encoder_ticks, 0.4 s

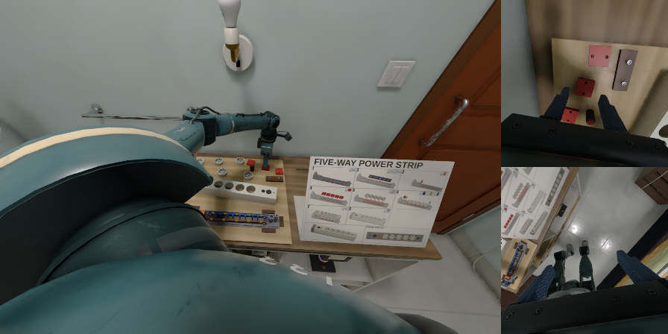R joints 134 48 -104 111 -57 98 -118, 368 -196 437, 0 0 -100, 0 -100 0, 110. L joints 66 48 -80 53 82 -74 -51, 542 442 63, 0 0 -100, -82 -57 0, 52. Torso joints 451. Base. Head 47 45. Camera 85 60 601, 48 52 -70, 73 -68 0
3569,2599,863,3316,1404,3160,702,110,2796,2592,1140,2647,2981,1204,1470,52,451,0,0,2048,2585,2555

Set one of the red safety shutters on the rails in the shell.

3569,2600,863,3317,1404,3160,702,110,2762,2558,1145,2587,2979,1242,1458,52,451,0,0,2048,2585,2555
